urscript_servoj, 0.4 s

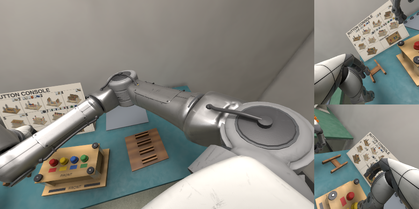R joints 76 10 -77 104 39 -101 103, 551 175 1047, 0 0 -100, 100 0 0, 69, tips 12 8 134, 26 93 136, 6 93 135, -10 43 71. L joints 14 75 -27 123 51 -55 34, 566 402 992, 0 0 -100, -97 26 0, 44, tips 14 -20 134, 25 -80 135, 6 -81 135, -10 -43 71. Torso joints 817. Base. Head -38 47. Camera 118 -46 1516, 53 -42 -73, -62 -79 0
servoj([1.3283, 0.1724, -1.3450, 1.8149, 0.6731, -1.7613, 1.8024]) # right
rq_move(85) # right
set_thumb([0.012, 0.008, 0.134]) # right
set_index([0.026, 0.093, 0.136]) # right
set_middle([0.006, 0.093, 0.135]) # right
set_ring([-0.010, 0.043, 0.071]) # right
servoj([0.2526, 1.3037, -0.4774, 2.1391, 0.8882, -0.9583, 0.6019]) # left
rq_move(147) # left
set_thumb([0.014, -0.020, 0.134]) # left
set_index([0.025, -0.080, 0.135]) # left
set_middle([0.006, -0.081, 0.135]) # left
set_ring([-0.010, -0.043, 0.071]) # left
set_torso([0.817])
set_base([0.000, 0.000, 0.0000])
set_head([-0.6646, 0.8209])

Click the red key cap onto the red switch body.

halt
